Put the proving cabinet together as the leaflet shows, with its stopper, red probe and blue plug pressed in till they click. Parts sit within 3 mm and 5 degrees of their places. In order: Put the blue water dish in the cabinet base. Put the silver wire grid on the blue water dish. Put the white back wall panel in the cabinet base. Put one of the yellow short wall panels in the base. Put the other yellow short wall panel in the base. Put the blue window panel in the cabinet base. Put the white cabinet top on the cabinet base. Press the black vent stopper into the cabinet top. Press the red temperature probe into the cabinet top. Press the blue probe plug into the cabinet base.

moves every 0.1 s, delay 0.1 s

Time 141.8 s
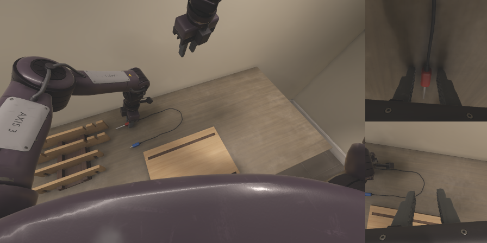C561 R503581360480593529582500557032e581516302 L431673343466593484544500410031e427561304 E494560

hold
hold
hold
hold
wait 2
R496505495498503502500 L500488499
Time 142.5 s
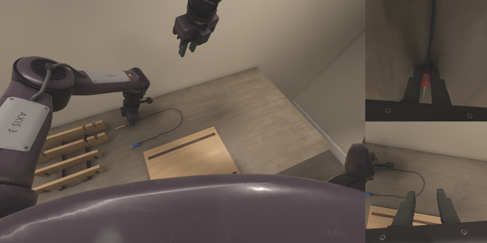C561 R503581360480593529582500557032e581516302 L431673343466593484544500410013e427561304 E494560

R492511491496507503500 L500474500502499499500
R488518488494511504500 L501461505507497498500
R484522485492514506500 L503454510511495497500
R482524484491515506500 L505452514514494496500
R482524484491515506500 L506454516515493495500
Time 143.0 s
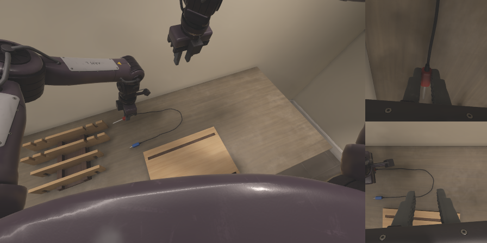C561 R497590355477595523591512541032e579522306 L432655347470595494548510413013e415545300 E494560

R483525484490515506500 L506454517516492494500
R483525484490515505500 L506453518516492494500
R483524485490515505500 L506453518516492493500
R483524485490515505500 L506454518516492493500
R484524485490515504500 L506454517516493493500
